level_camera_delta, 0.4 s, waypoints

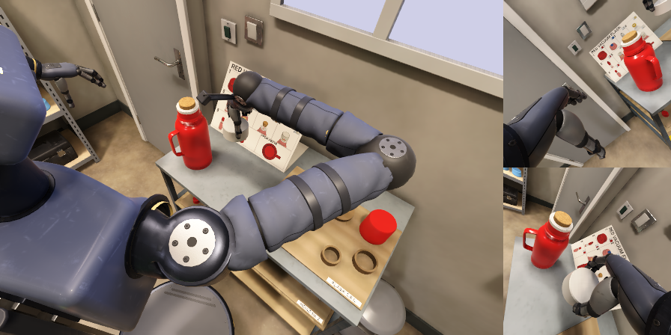R -31 524 591, 0 100 0, -21 0 98, 71, tips 15 6 125, 24 91 125, 6 92 125, -10 42 56, -22 42 51. L -532 526 730, 19 97 17, -72 26 -65, 96, tips 15 12 123, 21 -106 124, 4 -106 125, -13 -107 122, -28 -104 102. Camera 817, 2 78 63, 100 -3 0

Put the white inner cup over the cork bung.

R374444584500500500486t501517500i499491501m500493499r500500500l501500500 L500500500500500500500
